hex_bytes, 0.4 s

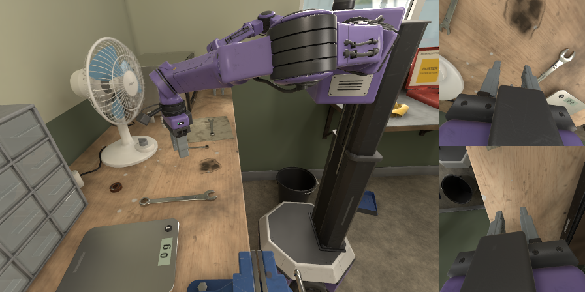R -22 340 1089, 0 100 0, -100 0 -6, 31. L -137 340 540, 0 100 1, 50 0 -87, 42. Base. Camera 592, -3 53 85, 100 5 0

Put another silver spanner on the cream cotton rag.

800800800800800800AB956CAFC8147F6807B7E8EE800800800
